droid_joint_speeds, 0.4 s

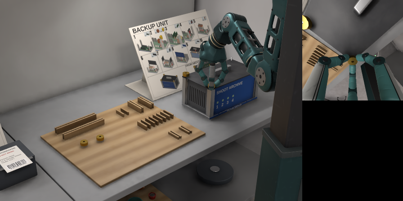R joints -7 1 112 21 -79 149, 424 81 142, -1 0 -100, -76 -65 1, 21, tips 0 -19 151, 16 9 151, -16 9 151. Torso joints 812. Base. Camera -926 557 816, 87 -17 -46, -19 -98 -1

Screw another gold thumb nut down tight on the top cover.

[-0.12, -0.04, 0.05, -0.42, 0.16, 0.64, 0.86, 0.000, -0.008, 0.003, 0.013, 0.005, 0.005, -0.013, 0.005, 0.005, 0.000, 0.000, 0.000, 0.000]
